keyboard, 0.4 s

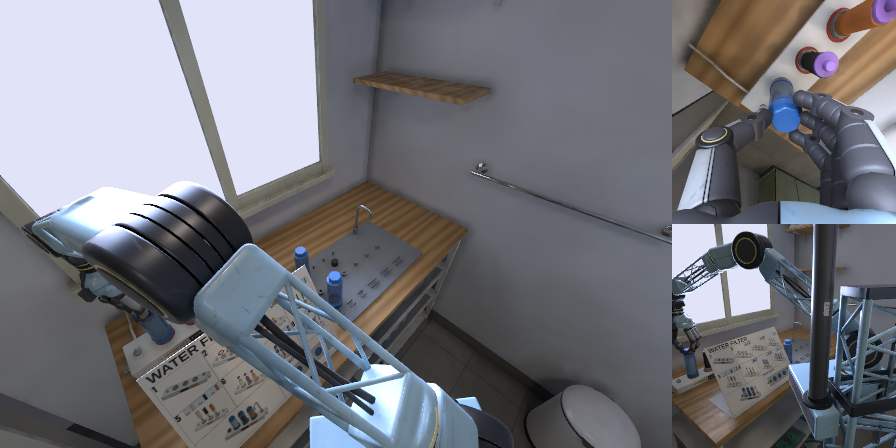R -540 622 389, 6 100 0, 99 -6 -9, 34, tips 0 -27 175, 30 20 176, 0 30 179, -30 19 176. Base. Camera 1636, 0 64 77, 100 0 0

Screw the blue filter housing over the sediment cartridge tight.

> e3 x15 thumb 0 -2 1 middle 0 4 1
